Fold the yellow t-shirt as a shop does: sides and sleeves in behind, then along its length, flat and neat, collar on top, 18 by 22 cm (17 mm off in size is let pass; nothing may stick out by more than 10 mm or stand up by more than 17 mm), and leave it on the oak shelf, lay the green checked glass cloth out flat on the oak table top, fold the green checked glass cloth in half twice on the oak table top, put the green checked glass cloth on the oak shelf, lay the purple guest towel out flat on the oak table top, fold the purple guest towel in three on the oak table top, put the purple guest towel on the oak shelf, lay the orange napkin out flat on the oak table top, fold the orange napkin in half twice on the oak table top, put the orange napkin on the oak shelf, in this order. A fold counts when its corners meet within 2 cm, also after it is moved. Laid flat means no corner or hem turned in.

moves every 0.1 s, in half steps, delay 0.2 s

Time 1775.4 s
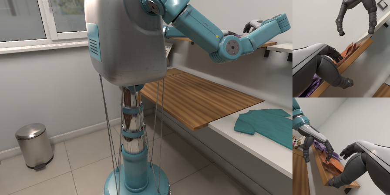C524 R631531506503574567503433574075t515502624i522592625m504592625e571532429 L619544530564576511425565487065t515494624i521413625m504413625e510523565

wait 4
R501502503
R498504503
R494510506 Li501502500
R491516508
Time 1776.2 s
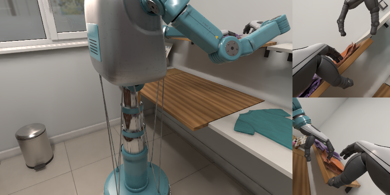C524 R631531506503574567503433574075t515502624i522592625m504592625e571533428 L619544530564576511425565487065t515494624i521413626m504413626e510523565

R490520510
R491520511
R492520509 Li500502500
R493520508
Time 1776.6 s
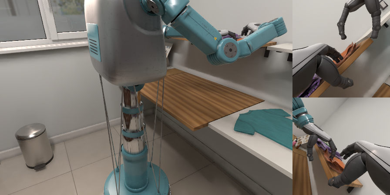C524 R629534507503574567503433574075t515502624i522592625m504592625e569535429 L619544530564576511425565487065t515494624i521413625m504413626e510523565

R494520506
R498520503
R501520503
R501518503 Lm500500499
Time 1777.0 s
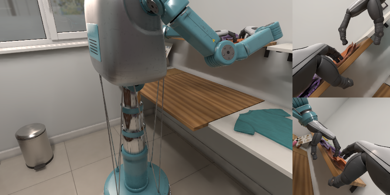C524 R628538509503574567503433574075t515502624i522592625m504592625e568537429 L619544530564576511425565487065t515494624i521413625m504413626e510523565

R500516500
R501512498
R503510495
R504508493 Lm500500501
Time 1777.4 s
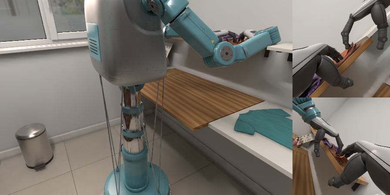C524 R628542510503574567503433574075t515502624i522592625m504592625e567538430 L619544530564576511425565487065t515494624i521413625m504413625e510523565

R505506491
R506504490
R506504490
R506502490 Li499502500
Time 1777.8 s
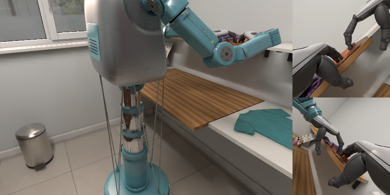C524 R628544508503574567503433574075t515502624i522592625m504592625e567538430 L619544530564576511425565487065t515494624i521413625m504413625e510523565

R506502490
R506502490
R505504491 Li500503500m500501500
R505504491
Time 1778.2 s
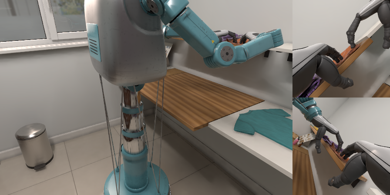C524 R629545506503574567503433574075t515502624i522592625m504592625e567537429 L619544530564576511425565487065t515494624i521413625m504413625e510523565

R504504493
R504504493
hold
R501502498
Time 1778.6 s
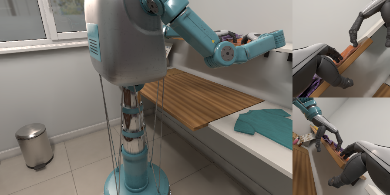C524 R630545504503574567503433574075t515502624i522592625m504592625e567537428 L619544530564576511425565487065t515494625i521413625m504413625e510523565

Ri499499500
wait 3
Ri500498501 Li501503501
R501504498
hold
R501506498 Li500502500
Ri500497500
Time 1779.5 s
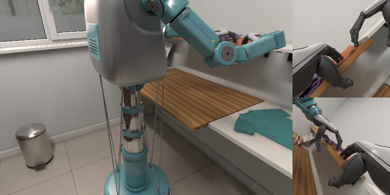C524 R630546503503574567503433574076t515502624i521593626m504592625e567537428 L619544530564576511425565487065t515494624i521413626m504413625e510523565

Lm500501499
Ri500496500m500498501
hold
Ri500495500 Li500503499
Rm501498500
Lm500500501
Ri500495501
Rm500498500
Rm500497500
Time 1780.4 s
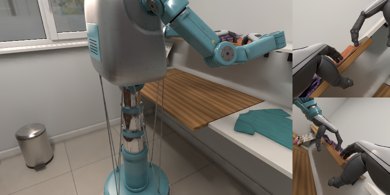C524 R631546503503574568503432574076t515502624i521592625m505593626e567537428 L619544530564576511425565487065t515494624i521413625m504413625e510523565

Li500502501
hold
hold
hold
Ri500495500
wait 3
Rm499498499
hold
hold
Ri499495501
hold
Rm500499501
hold
Rm501499501
hold
Ri500494500
hold
hold
R502504501
R503498499i500495501
R501494498m500500499 Li499502500
